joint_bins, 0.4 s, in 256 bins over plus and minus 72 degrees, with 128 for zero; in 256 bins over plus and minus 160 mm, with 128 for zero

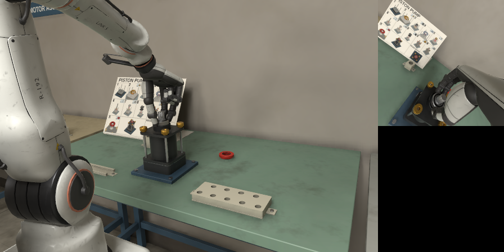R joints -14 -12 122 -28 40 16, 552 109 188, 1 -1 -100, 100 -2 1, 39, tips 20 31 177, 34 91 178, 9 92 178, -15 61 79, -31 59 72. Torso joints 406. Base. Camera -225 -462 432, 82 49 -28, 50 -86 -5

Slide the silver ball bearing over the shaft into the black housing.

128 128 128 128 128 128 85 128 121 129 129 134 129 128 134 129 128 128 128 128 128 128 128 128 128 128
